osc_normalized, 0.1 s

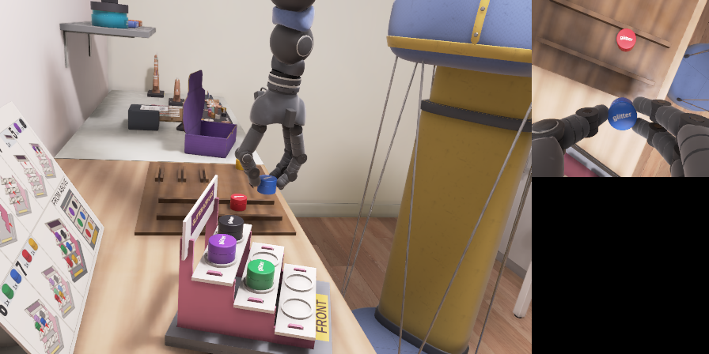R 627 -121 913, -1 -10 -99, -96 29 -2, 29, tips 0 -26 177, 15 25 178, -15 26 178. Base. Camera 1211 424 1198, -69 -64 -34, -71 70 10

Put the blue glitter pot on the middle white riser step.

[0.117, 0.128, 0.028, -0.002, 0.003, 0.121, 0.81, 0.000, 0.000, 0.000, 0.000, 0.000, 0.000, 0.000, 0.000, 0.000, 0.000, 0.000, 0.000]
